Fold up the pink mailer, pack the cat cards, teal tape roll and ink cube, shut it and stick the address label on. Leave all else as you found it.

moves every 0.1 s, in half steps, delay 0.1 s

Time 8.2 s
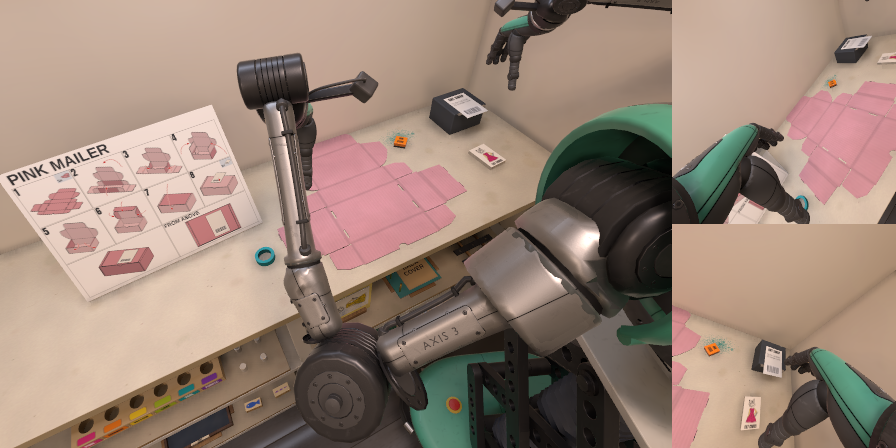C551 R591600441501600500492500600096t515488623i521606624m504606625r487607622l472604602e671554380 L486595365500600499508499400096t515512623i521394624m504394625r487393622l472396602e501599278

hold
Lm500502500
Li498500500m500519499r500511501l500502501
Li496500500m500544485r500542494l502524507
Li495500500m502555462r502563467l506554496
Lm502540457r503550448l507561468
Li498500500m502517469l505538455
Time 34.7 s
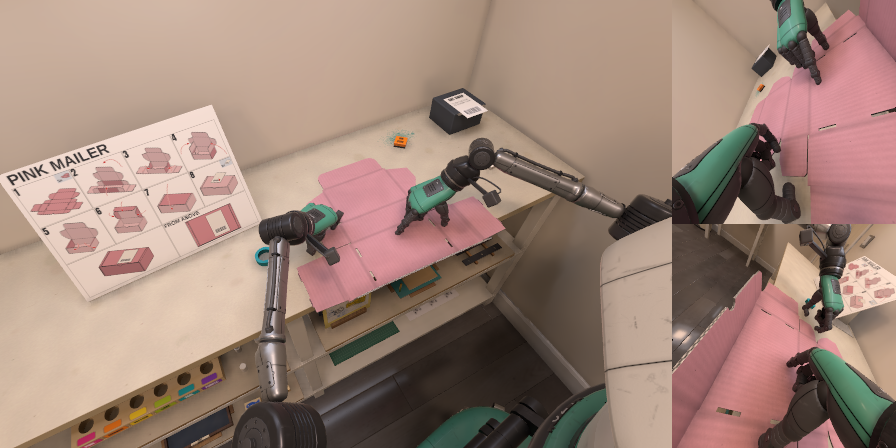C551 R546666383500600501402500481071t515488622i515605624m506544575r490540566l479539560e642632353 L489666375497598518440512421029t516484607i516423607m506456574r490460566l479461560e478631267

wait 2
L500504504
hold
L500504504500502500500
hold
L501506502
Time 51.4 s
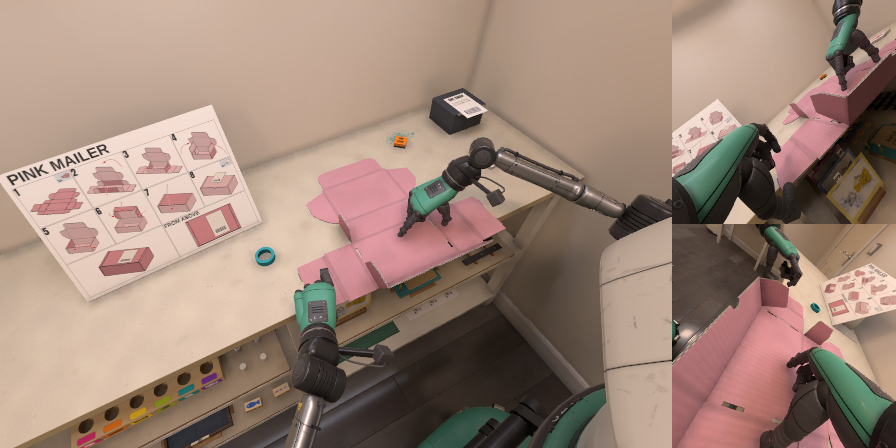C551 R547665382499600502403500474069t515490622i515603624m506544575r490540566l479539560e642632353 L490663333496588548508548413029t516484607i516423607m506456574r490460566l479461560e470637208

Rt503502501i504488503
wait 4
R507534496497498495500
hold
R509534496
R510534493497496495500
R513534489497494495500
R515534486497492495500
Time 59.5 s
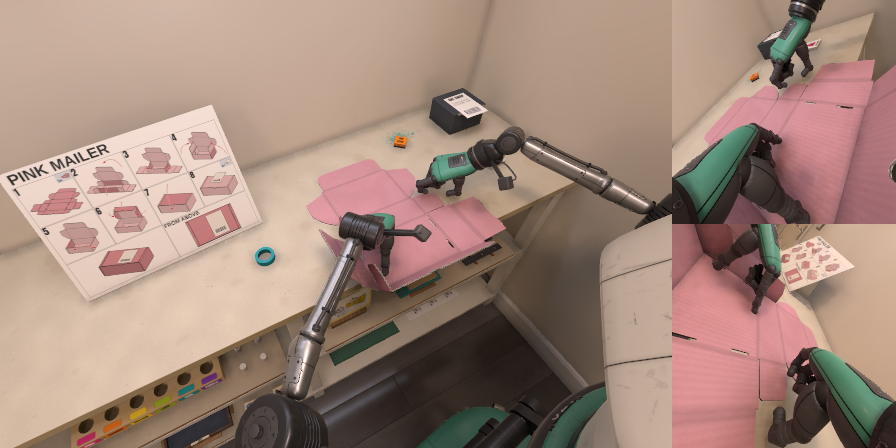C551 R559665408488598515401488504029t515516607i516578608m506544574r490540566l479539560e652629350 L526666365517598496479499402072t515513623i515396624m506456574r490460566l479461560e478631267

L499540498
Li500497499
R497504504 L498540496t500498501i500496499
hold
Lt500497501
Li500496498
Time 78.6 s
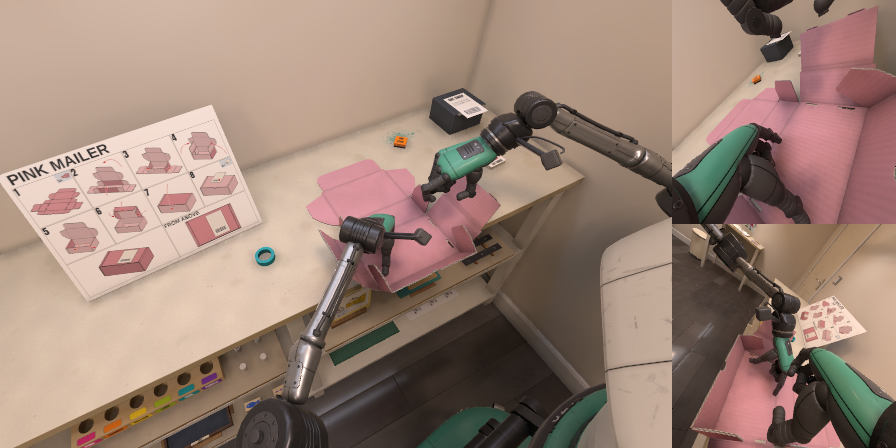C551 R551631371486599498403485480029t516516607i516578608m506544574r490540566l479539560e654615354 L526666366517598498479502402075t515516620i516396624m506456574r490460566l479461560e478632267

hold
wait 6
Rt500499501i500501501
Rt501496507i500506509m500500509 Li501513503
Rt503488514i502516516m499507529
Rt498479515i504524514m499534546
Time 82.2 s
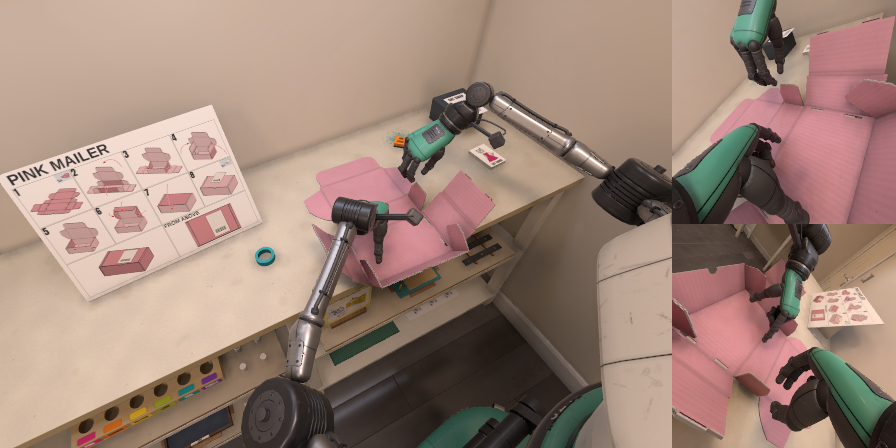C551 R545647410491598519409500458022t515528624i524565625m506565625r490540566l479539559e631617361 L523662371517598493479497402072t515512623i515395623m506456574r490460566l479461560e480628272

Rr500500501 L500500496
Rl500500501 L502500495
L501500497
hold
hold
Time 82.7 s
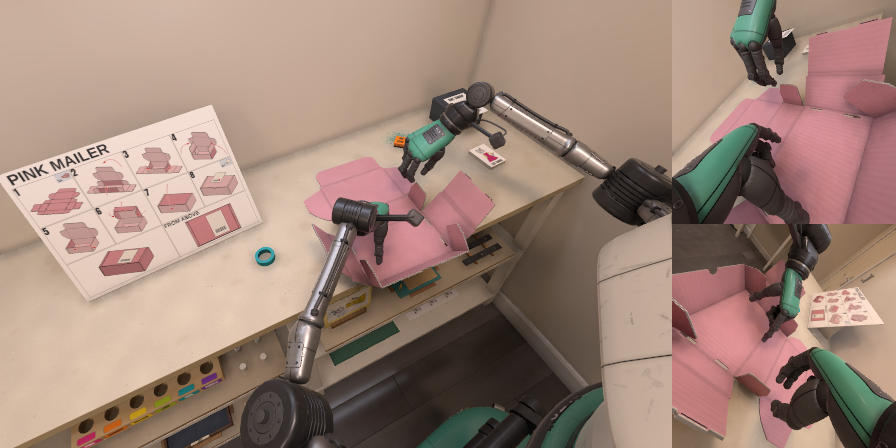C551 R545647410491598519409500458023t515528624i524566625m506566625r490540566l478539560e631617361 L523662370517598493479497402072t515512623i515395623m506456574r490460566l479461560e480628272

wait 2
Li501500500m500500504
Li504499501m499498521
Li507499501m499478542
Li507500501m500445544
Lm501447527
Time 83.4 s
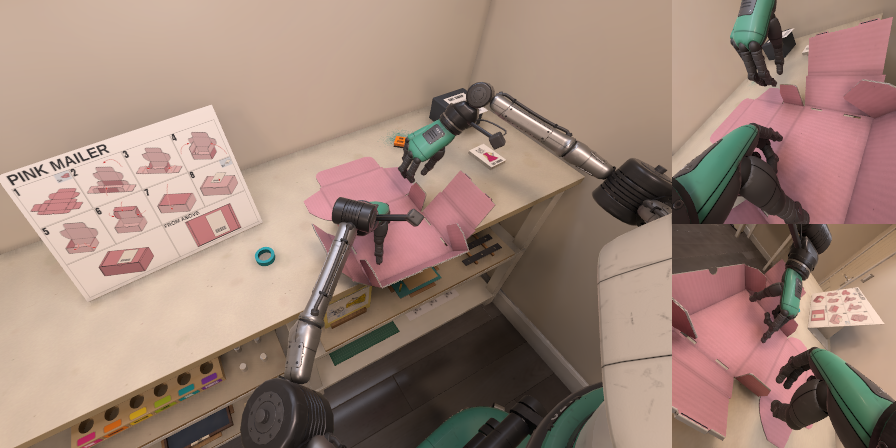C551 R545647410491598519409500458023t515528624i524566625m506566625r490540566l478539560e631617361 L523662370517598493479497402083t515512623i522394624m505434618r490460566l479461560e480628272

Lm501461507
Lm501483500
hold
hold
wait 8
R501506497t500502500 L513500498499494503500t500489502i500505501m500505500e499492503
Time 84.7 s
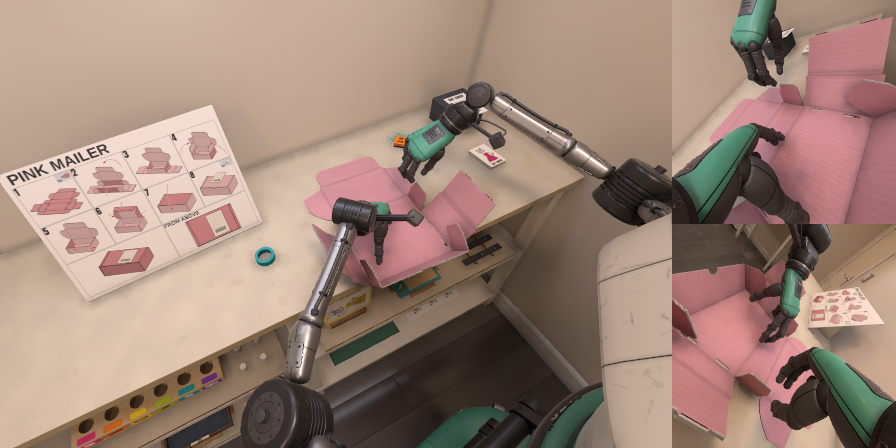C551 R545647410491598519409500458023t515528624i524566625m506566625r490540566l478539560e631617361 L523662370517598493479497402096t515513623i524394624m506394625r490460566l479461560e480629272

R502512495500502500500t500506499i500498500m500498500r500500499l501500499 L523500497500488504500t500484502i500511501m500510500
R501516493t500502500i500499500m500499500r501500500 L530500498500486504500t500484501i500512500m500512500
R503516492500502500500t500503500i500499500m500498500 L530502498500486504500t500496500i500511500m500512500
R502516495t500498500m500500501 L529502499500484504500t500497500i500504500m500505500
R502514495500502500500m500500501r499500500 L529500499500484504500t500498500i500503500m500505500
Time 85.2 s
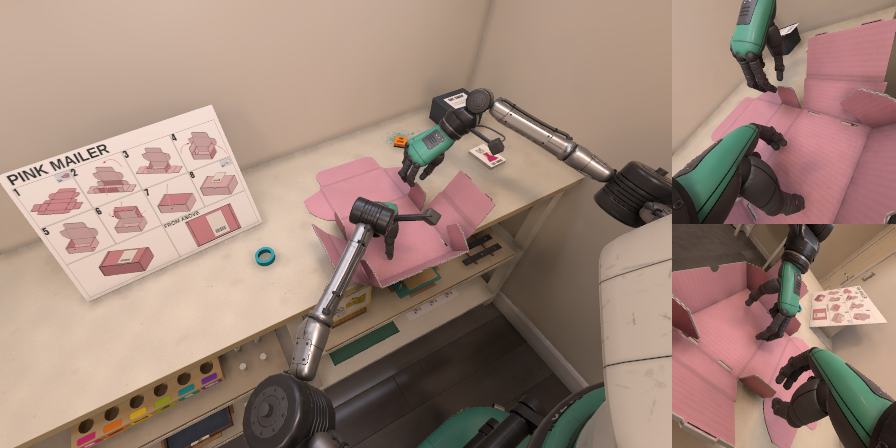C551 R546650408491598519409500459018t515531624i524565625m506564625r491540566l479539559e633619360 L528662370514599495489496401073t515497625i523410625m506408625r490460566l479461560e482628274

R501514493t500498500m500501500r499500500 L530502498500486504500t500493500m500501500r500500499
R503516492500502500500m500500499 L530502498500486504500t500499500m500502500r499500500
R503516492500502500500 L529502499500486504500t500496500i500503500m500503500
R501516493500502500500 L527504500500486504500t500502500i500501500m500501500
R502514495500502500500 L518514500
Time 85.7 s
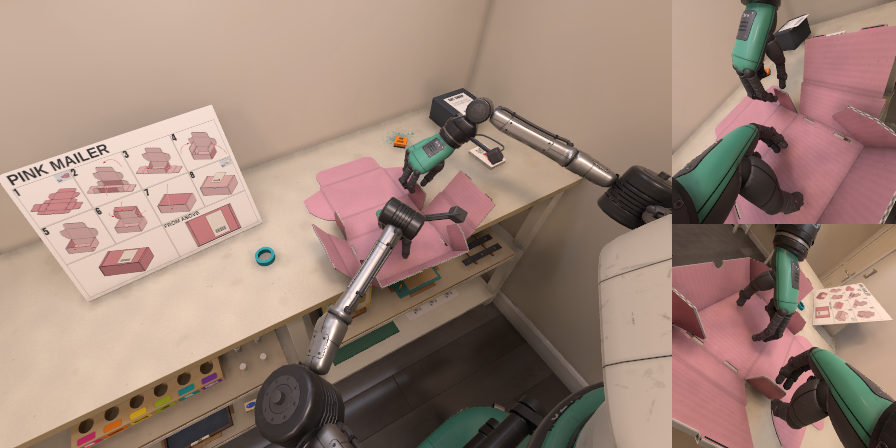C551 R546654407492598519408500461020t515529624i524565625m506564625r490540566l479539559e635621359 L536663370510599496503496400065t515492625i523413625m506412625r490460566l479461560e485628277

R502514495500502500500t500502500i500498500m500498500 L508526498499496503500i500499500r501500500
R502508495t500504500i500496500m500496500 L501532497
Rt500504500i500496500m500496500 L500540496
Rt500504500i500496500m500496500 L498540496
Rt500504500i500496500m500496500 L498540496m500499503
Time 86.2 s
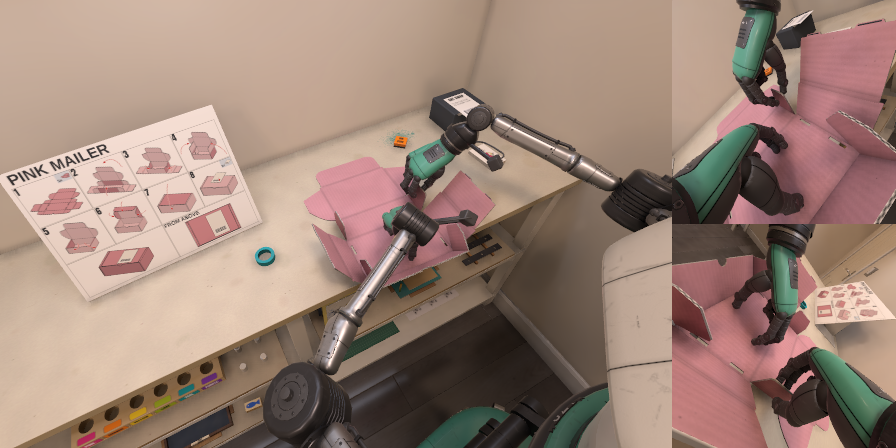C551 R546656405492598520408500462013t515533624i524561625m506560625r490540566l479539559e636622358 L538665370509600499506499400067t514495624i523412625m506413623r490460566l479461560e487630277

Ri500495500m500496500 Lm501498503
Rt500504500i500495500m500495500
Rt500504500i500495500m500495500 Lt501499500i501499500m501497504
Rt500504500i500495500m500495500
Rt499500500i500498500m500499500
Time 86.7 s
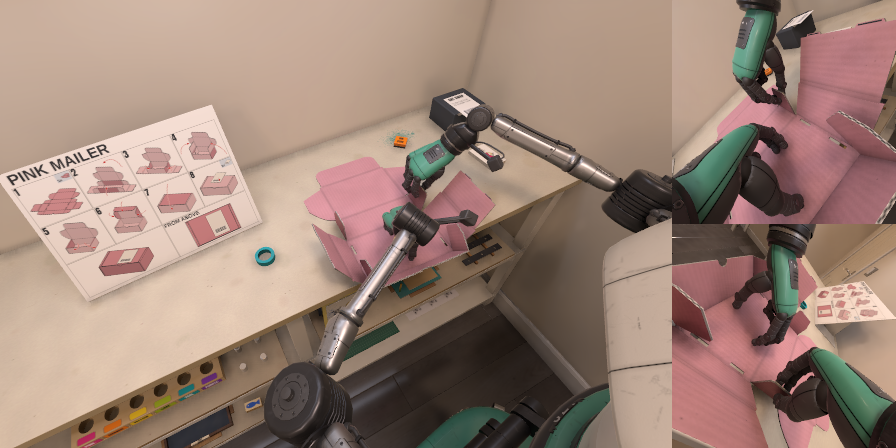C551 R546656405492598520408500462001t515538624i524554626m507554625r490540566l479539559e636622358 L537665371508600500507499400067t515495624i524412625m506413624r490460566l479461560e487630277

Rt500507497i499497498m499498498r500500499 Lm501496504
Rt501514495i498495498m499495497r500500497l500500498 Lt501498500
Rt502517493i498493497m499493496 Lm501495504
Rr500500497l501500497
R499500507t502515494i498492496m500492496r500500497 Lm501494505
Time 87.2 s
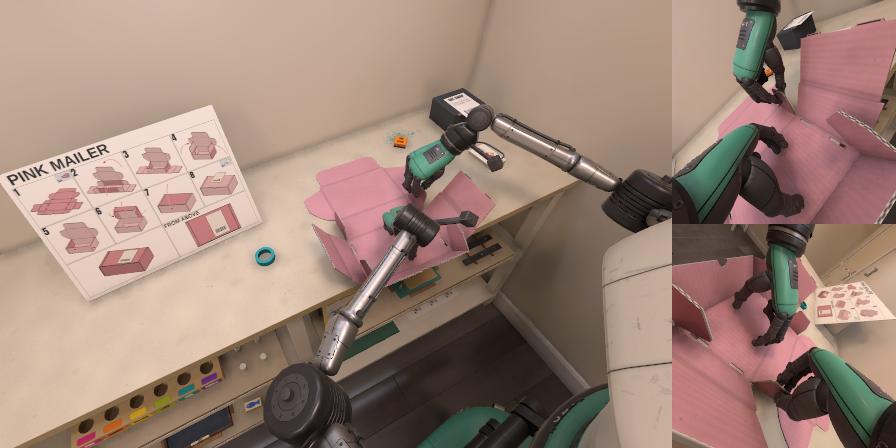C551 R546656405492598520408500462000t515540624i524553625m506553625r490540563l479539557e636622358 L537665371508600501507500400068t515496624i524412625m506414624r490460566l479461560e486630277

Rl501501497 Lt501497501
Ri498492497r500500497 Lm501493504
Rl500500498
Rr500501497l500500498 Lm501492504
R500496500502500499500
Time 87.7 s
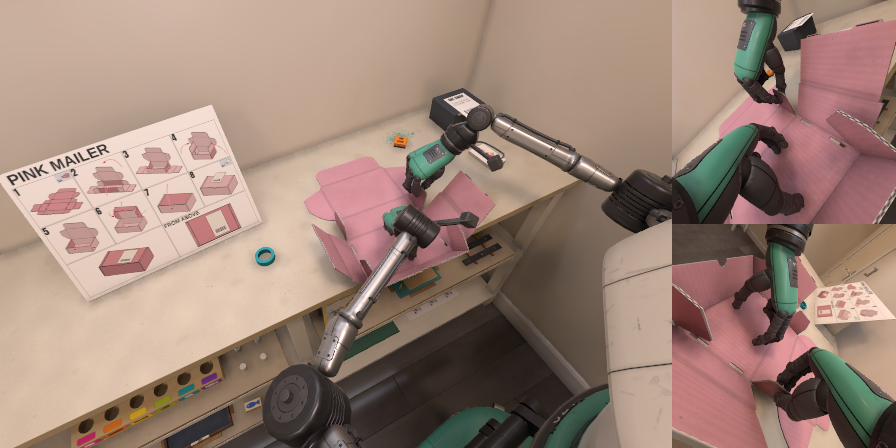C551 R546656405492598519408500462000t516540624i524553625m507553625r490540560l479540554e636622358 L537664370508600501507501400067t515495625i524412625m506413625r490460566l479461560e486630277

R504486491505500502500
R509482482506500504500t501515495r500501498l500501499 Lm501491503
R512480476506500504500 Lt501497500
R511484472508500503500 Lm501490503
R512488470508500503500t501515494r499502499l500501499 Lm501489503
